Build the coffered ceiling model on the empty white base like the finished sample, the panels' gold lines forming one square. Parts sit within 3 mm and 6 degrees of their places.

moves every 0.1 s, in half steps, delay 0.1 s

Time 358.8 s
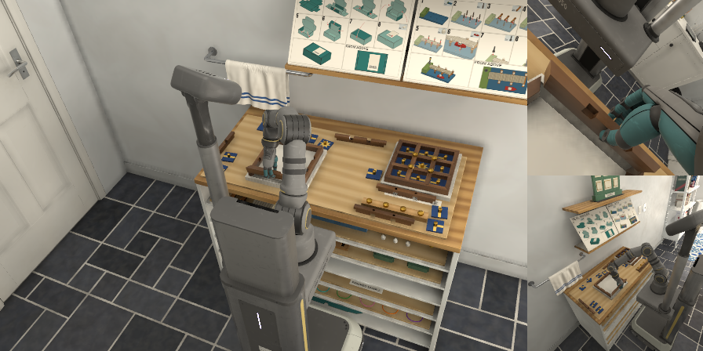C543 R473815588509597521457522413013t512525605i518550605m503551605e497726537

R503524505
R503524505
R503520503
R503516503
R502512502
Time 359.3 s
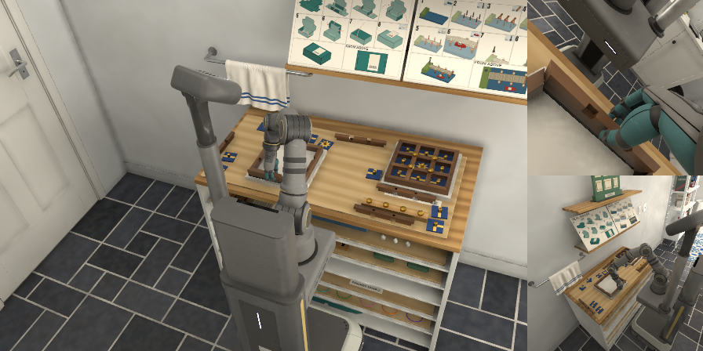C543 R473820589509597521457523413013t512525605i518550605m503551605e497727539

R502512502
R502508498
hold
R499500496
R499500496
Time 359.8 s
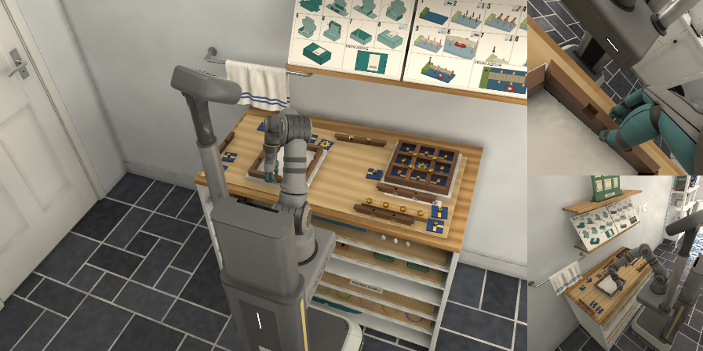C543 R474821589509597521457523413013t512525605i518550605m503551605e497728540

R500502500491500504500
R503504505480500511500
R506506509476500512500
R506506509476500512500
R506506507479500509500
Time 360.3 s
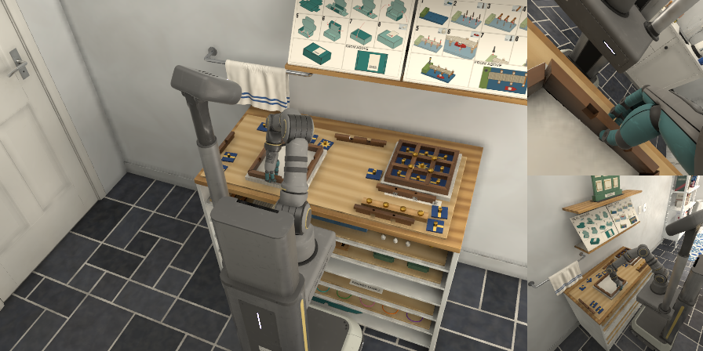C543 R474822589505599512456513411013t512525605i518550605m503551605e499731543

R505504505483500508500
R505504505487500507500
hold
hold
R502500500500500500500
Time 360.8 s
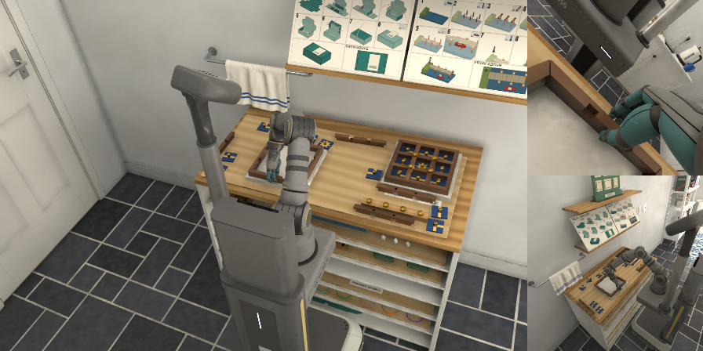C543 R474823590500600503456503410013t512525605i518550605m503551605e501736548

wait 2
Rt501503499i500498500
R500498500t500501500i500499500
Rt500499500i500501500m500501500
Rt500499500m500502500
Rt500498500i500502500m500503500
R502496500t500497500i500503500m500503500
